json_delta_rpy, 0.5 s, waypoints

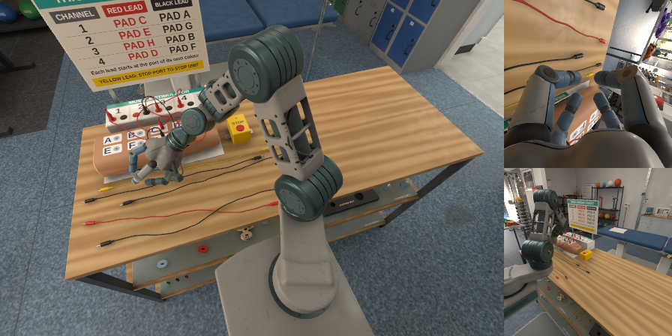R 471 337 932, 1 78 -63, 60 50 63, 35, tips 0 -27 158, 27 0 157, 0 27 158, -27 0 158. Base. Head -18 56. Camera 7 141 1527, 53 -17 -83, -31 -95 0

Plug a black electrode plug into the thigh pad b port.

{"arm": {"position": {"x": -4.7, "y": 7.5, "z": -57.6}, "rotation": {"roll": 1.3, "pitch": 7.2, "yaw": -1.1}, "thumb": {"thumb_x": 0.0, "thumb_y": 0.0, "thumb_z": -0.7}, "index": {"index_x": -0.3, "index_y": 0.0, "index_z": 0.5}, "middle": {"middle_x": 0.0, "middle_y": 0.1, "middle_z": 0.0}, "ring": {"ring_x": -0.1, "ring_y": 0.0, "ring_z": 0.0}}, "head": {"pan": 0.1, "tilt": 0.0}}
